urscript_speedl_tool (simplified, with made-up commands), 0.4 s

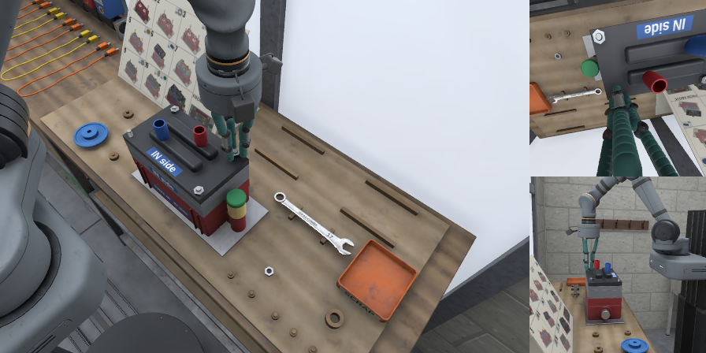R -46 519 439, 0 100 0, -99 0 15, 16. Base. Camera 1560, 2 81 59, 100 -2 0

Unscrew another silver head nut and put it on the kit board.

speedl(in_tool([-0.001, 0.001, 0.000, 0.01, 0.01, -2.19]), a=5)
rq_move(231)
set_base([0.000, 0.000, 0.000])
